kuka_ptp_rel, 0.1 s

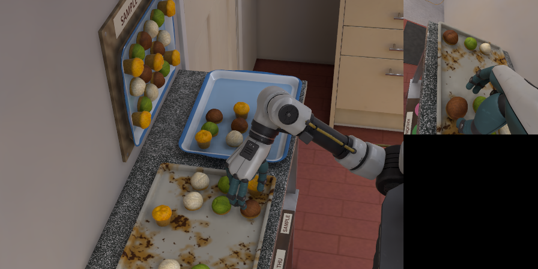R joints 14 15 115 47 -101 -40, 437 -196 61, 0 0 -100, 50 86 0, 54, tips 15 12 124, 24 81 125, 6 81 125, -10 40 66, -22 39 59. Torso joints 394. Base. Camera 237 817 1112, 22 -73 -64, -97 -24 -6

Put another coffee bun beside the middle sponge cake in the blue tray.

PTP_REL {A1 -0.63, A2 -0.36, A3 -1.28, A4 -0.57, A5 1.33, A6 -1.36}
GRIP(52.9)
